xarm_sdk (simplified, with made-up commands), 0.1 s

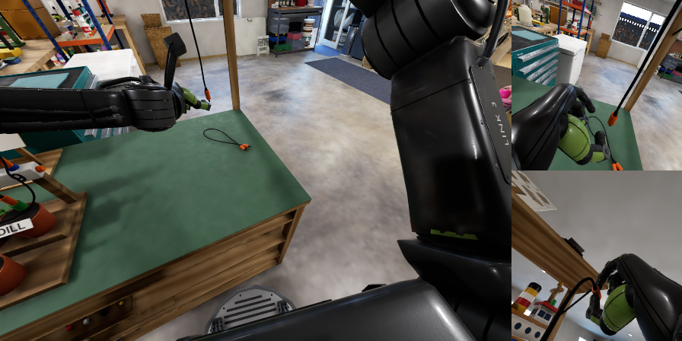R 655 -47 734, 100 0 0, 0 0 100, 2, tips 19 33 107, 20 57 108, 6 45 62, -10 43 56, -22 42 51. L 586 38 269, 57 -59 -57, -77 -63 -13, 20, tips 17 -22 107, 17 -71 108, 6 -43 74, -10 -40 66, -21 -39 59. Base. Camera 101 -16 492, 65 -14 -74, -21 -98 0
right.set_servo_cartesian([655.4, -46.7, 734.0, 89.8, 0.1, 90.2])
right.set_gripper_position(22)
right.move_thumb(18.6, 33.5, 106.5)
right.move_index(19.5, 56.6, 108.3)
right.move_middle(6.4, 45.3, 62.5)
right.move_ring(-9.9, 43.1, 55.8)
right.move_little(-22.0, 42.3, 50.5)
left.set_servo_cartesian([586.5, 37.9, 269.1, -167.6, -54.3, -60.9])
left.set_gripper_position(178)
left.move_thumb(16.7, -22.3, 106.6)
left.move_index(16.7, -71.3, 107.6)
left.move_middle(6.2, -43.4, 74.4)
left.move_ring(-9.5, -40.2, 65.9)
left.move_little(-21.2, -38.5, 59.2)
base.move(0.0, 0.0, 0.0)

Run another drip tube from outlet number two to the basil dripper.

right.set_servo_cartesian([654.9, -46.7, 734.4, 89.8, 0.1, 90.2])
right.set_gripper_position(0)
right.move_thumb(19.6, 39.7, 103.3)
right.move_index(20.4, 48.1, 103.6)
right.move_middle(6.5, 45.4, 62.4)
right.move_ring(-10.0, 43.3, 55.6)
right.move_little(-21.7, 42.3, 50.4)
left.set_servo_cartesian([586.4, 38.4, 269.6, -167.6, -54.3, -60.9])
left.set_gripper_position(181)
left.move_thumb(16.7, -22.2, 106.6)
left.move_index(16.6, -72.0, 107.7)
left.move_middle(6.2, -43.4, 74.5)
left.move_ring(-9.5, -40.6, 65.3)
left.move_little(-20.6, -38.7, 58.5)
base.move(-0.1, 0.2, 0.0)
